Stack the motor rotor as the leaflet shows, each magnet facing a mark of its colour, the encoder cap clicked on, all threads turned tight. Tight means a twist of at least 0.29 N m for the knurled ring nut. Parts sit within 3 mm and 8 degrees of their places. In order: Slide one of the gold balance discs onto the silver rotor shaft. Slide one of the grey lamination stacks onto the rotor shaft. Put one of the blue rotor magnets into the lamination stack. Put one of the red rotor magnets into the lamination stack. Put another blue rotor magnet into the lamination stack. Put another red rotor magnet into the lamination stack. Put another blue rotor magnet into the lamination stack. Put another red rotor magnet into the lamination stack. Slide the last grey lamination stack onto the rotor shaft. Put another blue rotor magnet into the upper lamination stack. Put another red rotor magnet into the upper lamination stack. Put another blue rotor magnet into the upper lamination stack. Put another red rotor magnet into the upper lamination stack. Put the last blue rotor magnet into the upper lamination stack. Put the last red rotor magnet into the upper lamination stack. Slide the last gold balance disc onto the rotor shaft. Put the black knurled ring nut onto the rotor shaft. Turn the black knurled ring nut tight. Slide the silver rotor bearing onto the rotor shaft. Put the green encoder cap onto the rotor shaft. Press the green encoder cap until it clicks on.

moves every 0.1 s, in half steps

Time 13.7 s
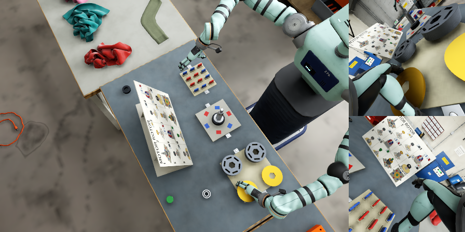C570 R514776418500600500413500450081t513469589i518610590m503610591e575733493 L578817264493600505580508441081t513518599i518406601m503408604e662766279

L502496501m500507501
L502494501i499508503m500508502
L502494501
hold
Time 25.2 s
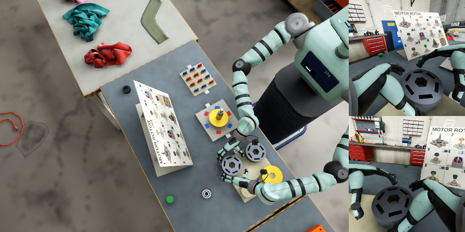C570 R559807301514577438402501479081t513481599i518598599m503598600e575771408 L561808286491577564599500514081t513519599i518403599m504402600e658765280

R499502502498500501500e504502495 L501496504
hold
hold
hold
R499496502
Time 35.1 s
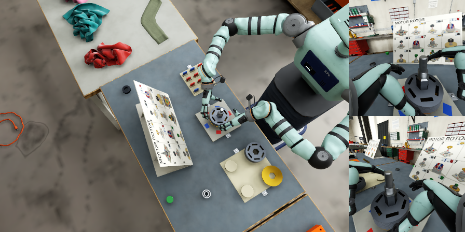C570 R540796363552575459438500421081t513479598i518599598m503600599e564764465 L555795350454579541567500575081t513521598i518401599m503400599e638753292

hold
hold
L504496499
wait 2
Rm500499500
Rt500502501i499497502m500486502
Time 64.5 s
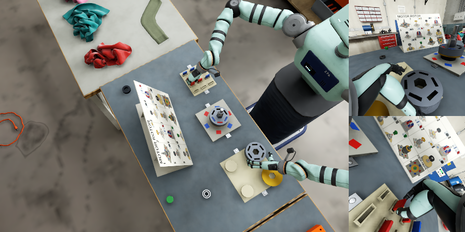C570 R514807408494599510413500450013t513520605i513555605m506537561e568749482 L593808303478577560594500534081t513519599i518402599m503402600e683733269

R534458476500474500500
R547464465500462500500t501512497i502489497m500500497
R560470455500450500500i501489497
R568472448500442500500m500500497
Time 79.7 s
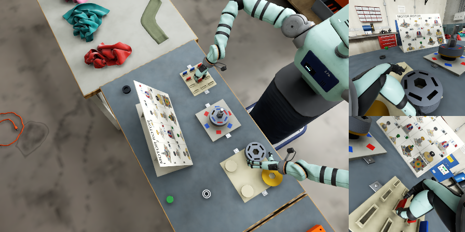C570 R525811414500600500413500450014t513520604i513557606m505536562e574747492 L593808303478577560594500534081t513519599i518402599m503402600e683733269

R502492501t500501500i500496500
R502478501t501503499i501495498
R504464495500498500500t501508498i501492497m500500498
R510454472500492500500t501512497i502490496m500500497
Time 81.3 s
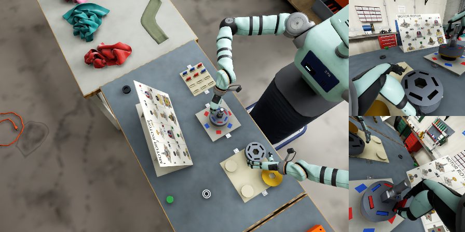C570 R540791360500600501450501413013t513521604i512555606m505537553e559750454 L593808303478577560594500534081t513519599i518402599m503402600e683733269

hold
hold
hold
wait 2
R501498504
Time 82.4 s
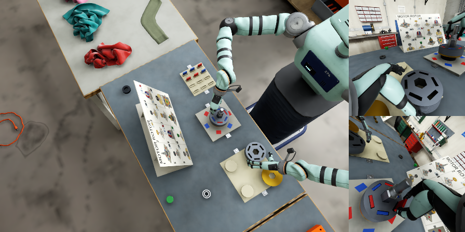C570 R539792360499600500451499413013t513521604i512555606m505537553e559751454 L593808303478577560594500534081t513519599i518402599m503402600e683733269

R502506501
R501506502
R501510502
R502514501
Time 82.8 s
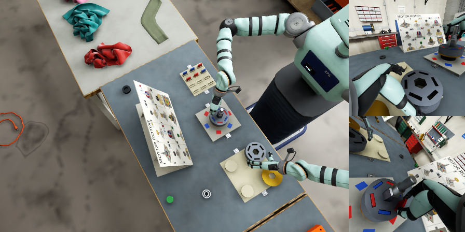C570 R539795360498600500451499413013t513521604i512555606m505537553e559753455 L593808303478577560594500534081t513519599i518402599m503402600e683733269

R502514501
R501514502
R501508502
hold
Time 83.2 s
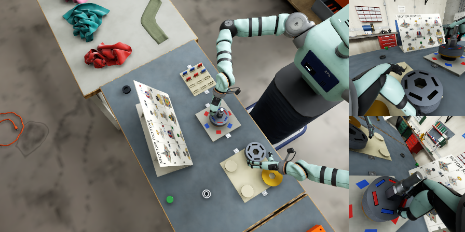C570 R540797360498600500451499413013t513521604i512555606m505537553e560755455 L593808303478577560594500534081t513519599i518402599m503402600e683733269

hold
Rt500505499i501495499
R501496502t500499500i500499500
Ri500501500
R502494501t500499500i500502500
Rt500498500i500502500
R501490502t500501500i500499500
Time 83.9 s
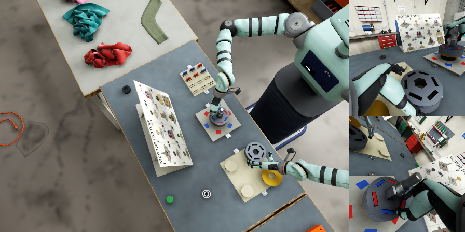C570 R540797360498600500451499413016t513519604i512557606m505537553e560754454 L593808303478577560594500534081t513519599i518402599m503402600e683733269

R501474502499502498500t500495500i500506500m500499503
R504456501495506495500t500489500i500512499m500500505
R513444491488514490500t500484500i500516499m500499506
R529440477481520484500t500482500i500517500m500500505
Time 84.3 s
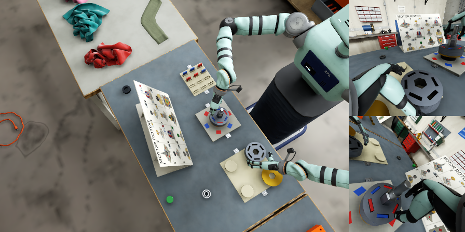C570 R541789359502600495446497416030t513510604i512568605m505537557e559751455 L593808303478577560594500534081t513519599i518402599m503402600e683733269

R557460453479524480500t500482500i500517500m500500504
R581486431477526479500t500486499i500515499m500500503
R594504422475528477500i501509498m500500502
R599514420475528478500t500496499m500499502
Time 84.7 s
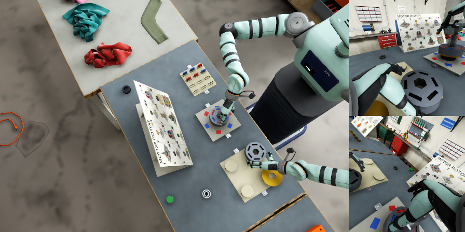C570 R557785345516596477430494429058t513491604i512587605m505537562e559753446 L593808303478577560594500534081t513519599i518402599m503402600e683733269

R594526424475528478500
R588544431473528476500
R578558437473528476500
R570566443477528479500
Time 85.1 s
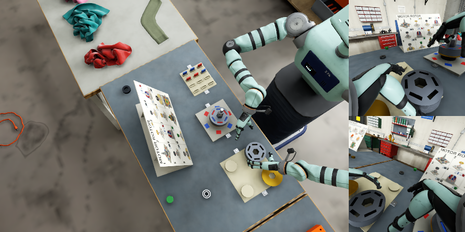C570 R576794328524586455416496446060t513489603i513587605m505536563e565768432 L593808303478577560594500534081t513519599i518402599m503402600e683733269

R561562453480524482500
R549554464483518485500
R532538476490510493500
R517524484495504496500e517516484
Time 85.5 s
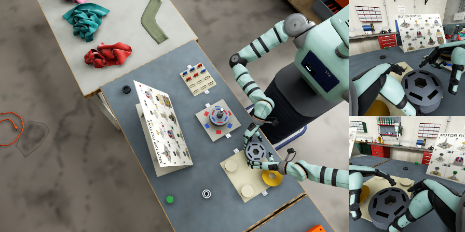C570 R587806318526577442409500459060t513489603i513587605m505536563e574783424 L593808303478577560594500534081t513519599i518402599m503402600e683733269

R506512493e505504491
Re501500496
hold
R501496502
hold
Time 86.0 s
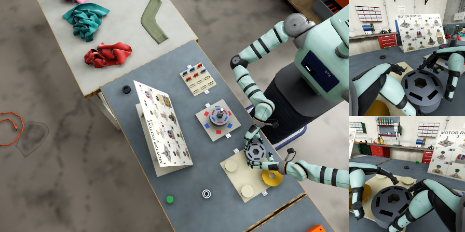C570 R588808317526577441409500459060t513489603i513587605m505536563e575783423 L593808303478577560594500534081t513519599i518402599m503402600e683733269

Rt500498499i500506498m500501504
Rt500491496i502509496m499509518
Rt499485491i503517490m498538533
Rt500484489i504519487m498566525
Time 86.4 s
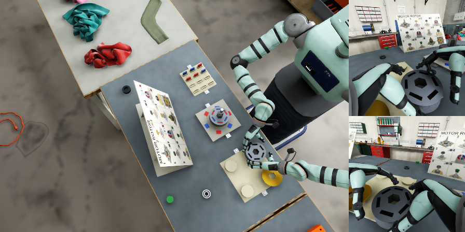C570 R588807317526577441409500459081t512478598i515598600m504553589e575783423 L593808303478577560594500534081t513519599i518402599m503402600e683733269

Rt499488490m499565509
Rt501493494i502506494m500547497
Rt501497496i501503496m499524492
Rm500507496
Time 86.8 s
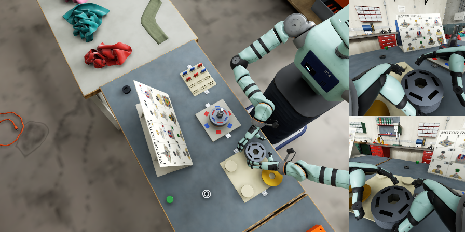C570 R587808317526577442409500459081t513469589i518609591m504611591e575784423 L593808303478577560594500534081t513519599i518402599m503402600e683733269

R503496503t500502502i500495504m500497503
R504500499t500508506i500489508m500490508 L501500511
R506508493t500511509i500489508m500488509 L498510514500502500500
R505514489t500507506i500498501m500499500 L496516515
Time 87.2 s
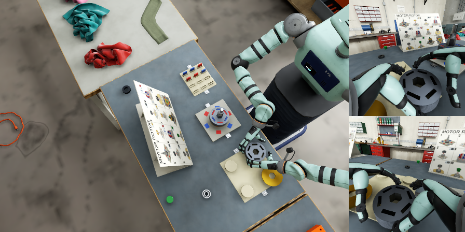C570 R588809315526577441409500459081t513477596i518599598m504601598e576784422 L593809304479577561594500534081t513519599i518402599m503402600e683734269

R503518488t500496498i500500501m500499501 L494516515
R505512491t500499499i500498501m500497502 L496512513
R504506495i500497502 L499506510
Rt500503501
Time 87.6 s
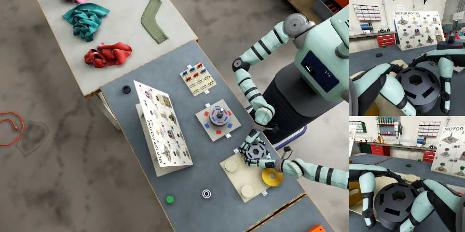C570 R589812313526577442409500459081t513477596i518598599m504599600e578785420 L592812306479577561594500534081t513519599i518402599m503402600e683740269

R501498502t500504503i500499501 L501498504
Rt500509504i500494502m500497501
Rt500501500i500498501m500498501 Lt500494503i500506503m500505503
Rt500503501i500497502m500496503
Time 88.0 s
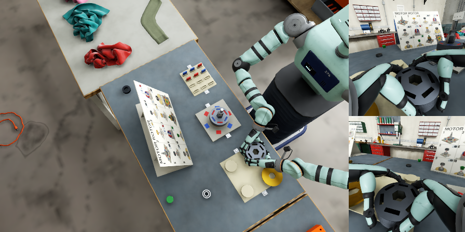C570 R589813313526577442409500459081t513482598i518595600m504597601e578785420 L592812306479577561594500534081t513517600i518405601m503404602e683740269

Rt500497499 Li500505503m500505503
Rt500497499i500499501m500496503 Lt500502499i500499500m500505503
Ri500502499m500495503 Lm500505502
Rm500495502 Lm500505501
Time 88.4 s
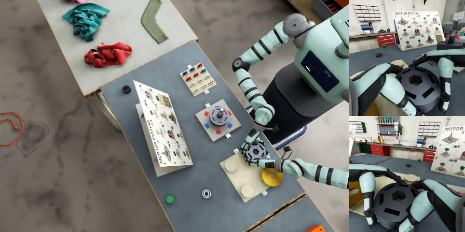C570 R589813313526577441409500459081t513479598i517596600m504592605e578785420 L592812306479577561594500534081t512517600i518404601m503410605e683740269

Rm500494501 Li500501500m500505500
Rt500501501i500498501m500499500 Lt500488504i500511504m500504501
Rt500511505i500491504m500495501 Lt501476505i500518505m500508501
Rt500522507i500484505m500491501 Lt501468504i499523505m500511501
R503496503t501528506i500481504m500488501 Lm500512501
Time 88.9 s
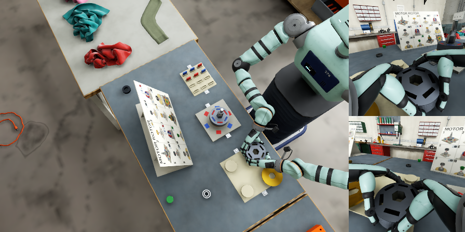C570 R589812313526577441409500459081t512485601i517592602m504589605e578785420 L592812306479577561594500534081t512512602i518409602m503412605e683740269

Rm500488501
Rt502526504i500482504m500485501 L500498506
R502498499
R503498497 L498498508
hold
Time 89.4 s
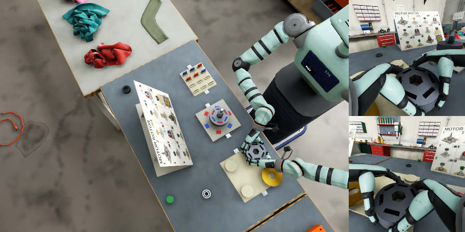C570 R589812313526577441409500459081t511487601i517591602m503589605e578785420 L592812306479577561594500534081t511512602i517409602m503412605e682740269

R505490495 L498492508
R505478497 L499480510
R498458506499502502500t505524504e487482496 L491460516
R486438519e475470508 L481438530t506473503m501513501
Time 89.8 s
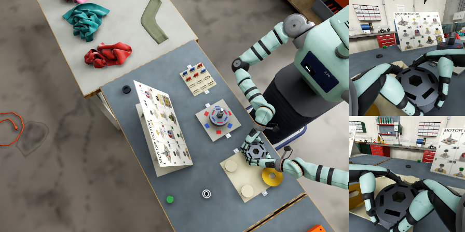C570 R588809313526577441408500460081t509488602i516591602m503589605e577784420 L591809306479577561594499534081t508511602i516408602m502411605e683737269

R473428536 L468428547
R461424551t508524504i501481505 L454424562499502502500
R453426557500502500500 L446426568
R449428556e464456548 L443426569t508474503i501521505e439470518
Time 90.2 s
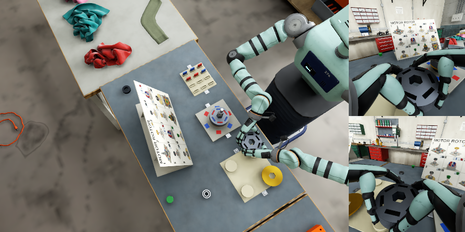C570 R579795324525577441408500460081t509488602i516592602m503590605e569777429 L582795316479577561594500533081t508510603i516408602m502411605e676732270

R451428557500502500500t509523503i500479504m500483501e465450551 L445426570500502500500e435466524
R453426557 L445426570e434468527
R453428557500502500500 L445426570499502502500t510475503i501523505m500514501e435464532
R453428557500504500500 L447426570
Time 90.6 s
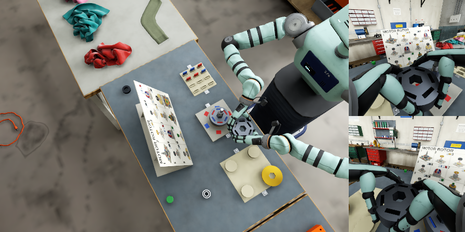C570 R567781337525577441408500461081t510489603i515593601m502591605e563767443 L570781329480577561595499531081t508509603i516407602m502411605e663724276

R450432559t503525503i502480505m502485501 L444432574
R446440562 L441438577499500502500
R446458562500504500500 L441456577499502502500t511476503i500523505
R448478560t506524502i502479505 L444478574
